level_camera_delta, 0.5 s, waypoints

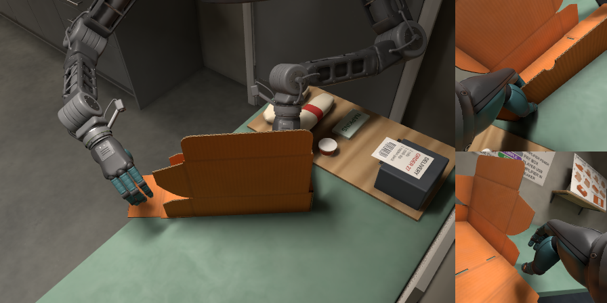R -246 691 529, 41 88 -23, 38 -39 -84, 42, tips 15 18 125, 21 75 125, 4 75 125, -13 75 121. L 67 771 644, 0 100 5, 14 -5 99, 0, tips 15 -37 124, 21 -49 125, 4 -48 123, -13 -47 122. Base. Camera 1608, -6 74 67, 100 8 0

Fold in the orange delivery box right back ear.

R517542478503500502501t500499499m500500500r500499500 L501510503501500499500t504465482i497521489m500505497r500500499 B500500500
